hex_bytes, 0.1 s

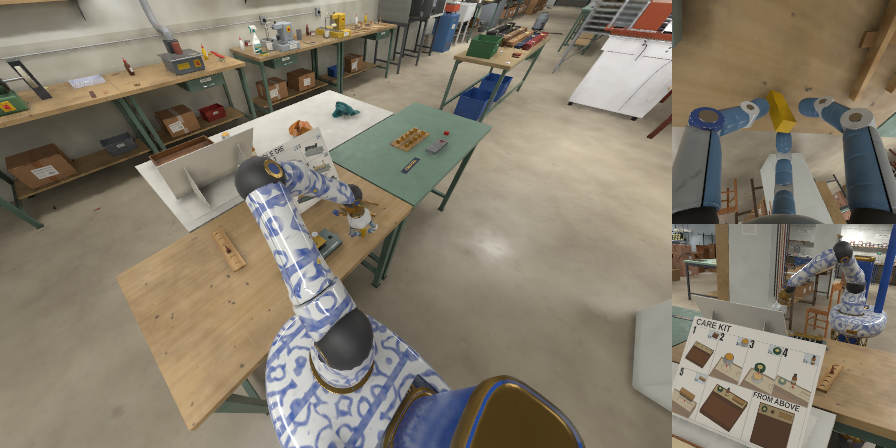R 113 715 581, 26 94 23, 71 -35 61, 35, tips 0 -25 146, 22 13 146, -22 13 146. Base. Camera 760, 0 76 65, 100 0 0

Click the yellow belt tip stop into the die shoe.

800800800800800800C0D800800800800800800800800800800800800
